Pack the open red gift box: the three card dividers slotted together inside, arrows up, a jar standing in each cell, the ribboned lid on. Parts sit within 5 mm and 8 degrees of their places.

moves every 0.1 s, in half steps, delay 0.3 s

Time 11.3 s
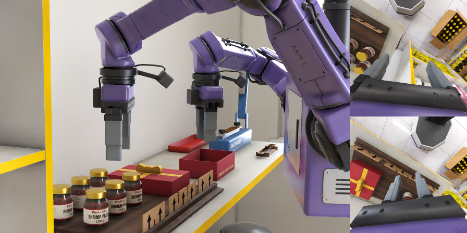C508 R516568604500600500549500413035e564524672 L475557514500600501493500400094e534480458

R462548516500432502500 L523500399e539532415
R466546515500438500500 L519500416e527544417
R475542510500454500500 L515500439e516544435
R485538506500474502500 L508500458e510534458
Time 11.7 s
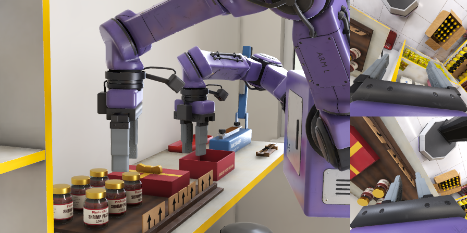C508 R510576607500600500579500439035e562527672 L479557495500600501493501400094e543483441

R494524503500490502500 L503498479
hold
R500500502 L502498500
R500500500500500500500
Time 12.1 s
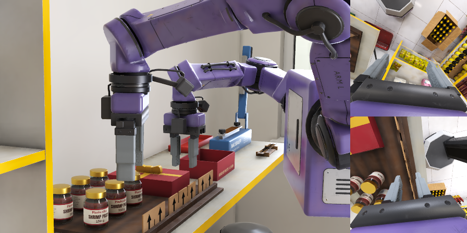C508 R505584609500600500592500462035e561529672 L481557485500600501493501400094e546490432

hold
R500504500
R498524498
R498546498
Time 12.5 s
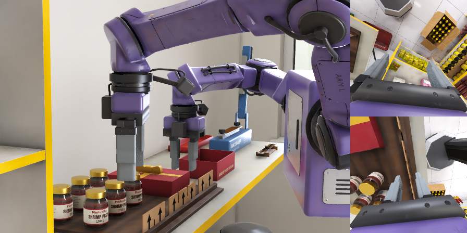C508 R505585609500600500593500462035e561530672 L482557484500600500493500400094e546490432

R497566496
R498570498
R500564498
R500550500
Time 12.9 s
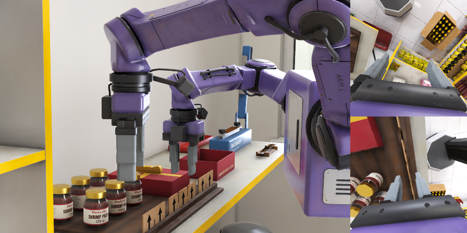C508 R505590609500600500593500462035e560531672 L482557484500600500493500400094e546490432

R502530500 L500500500
R500512500
hold
R500500500
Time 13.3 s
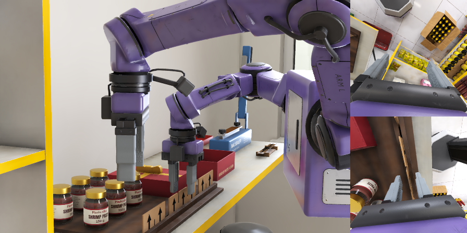C508 R505602609500600500593500462035e558533672 L481557484500600500493500400094e546490432

hold
R500500500500500500465
hold
hold
hold
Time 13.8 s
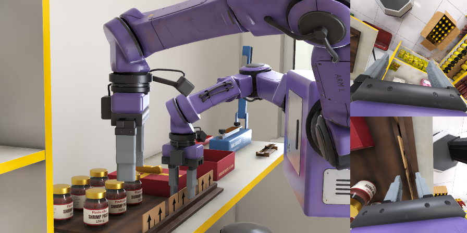C508 R505602609500600500593500462027e558533672 L481557484500600500493500400094e546490432

R500496500
R500474500
R500444502
R501408508500502500500
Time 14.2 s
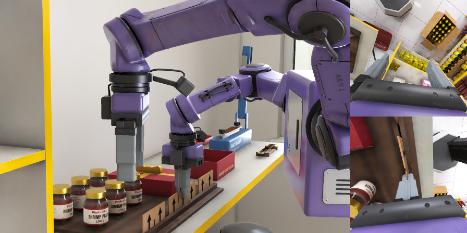C508 R505602609500600500593500462002e558533672 L481557484500600500493500400094e546490432

R503390522500506500500
R514412561500508500500
R522450604500508500500
R527482633500508498500
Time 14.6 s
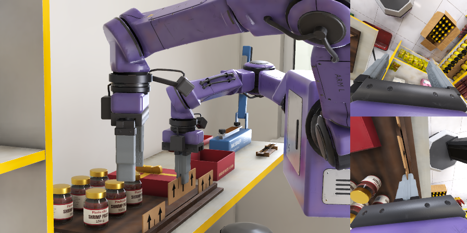C508 R505588610500600500592500461002e562530672 L481557484500600500493500400094e546490432

R529496645500508498500
R529502645502508498500e597558497
R531502643502508500500
R531502643504508499500
